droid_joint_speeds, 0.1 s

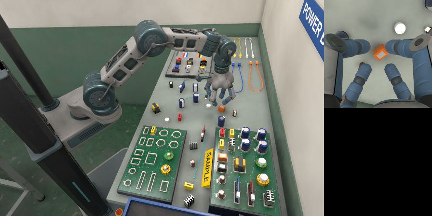R joints 77 -50 48 69 -1 64 -37, 536 -378 885, -1 1 -100, 98 18 0, 40, tips 0 -30 158, 29 0 157, 0 30 158, -29 0 157. Torso joints 581. Base. Camera -80 -801 1531, 42 60 -68, 75 -65 -12

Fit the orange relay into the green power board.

[-0.17, 0.20, 0.18, -0.23, -0.02, 0.03, 0.04, 0.75, 0.000, 0.000, 0.000, 0.000, 0.000, 0.000, 0.000, 0.000, 0.000, 0.000, 0.000, 0.000, 0.000, 0.000, 0.000, 0.00]
